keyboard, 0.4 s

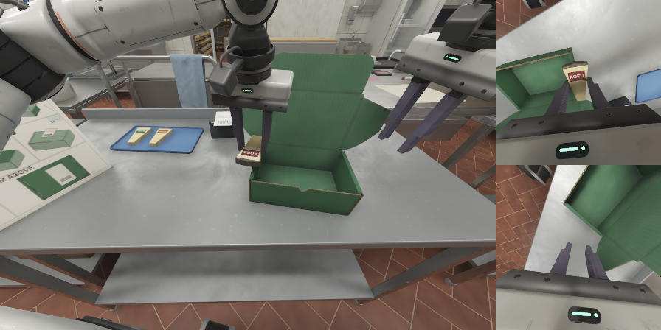R 308 187 292, 5 99 13, -35 -10 93, 35. L 11 225 322, 4 98 21, -97 -1 25, 44. Base. Head 13 41. Camera 1171, 0 66 75, 100 0 0

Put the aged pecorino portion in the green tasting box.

R> d27 r17 w16 k6 e27 j9 L> d116 f6 s9 q2 x2
